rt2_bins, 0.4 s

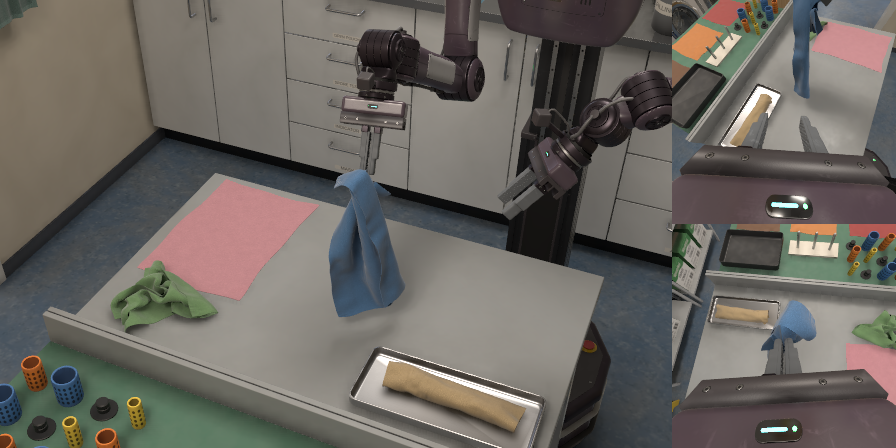R 597 -215 1191, 55 11 -83, 20 -98 0, 3. L 566 35 1165, 36 -60 -72, -91 -39 -14, 45. Base. Camera 1772 272 2069, -71 -33 -62, -41 91 -1

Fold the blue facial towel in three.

0 125 137 133 128 127 134 243 123 121 132 112 126 128 155 128 128 128
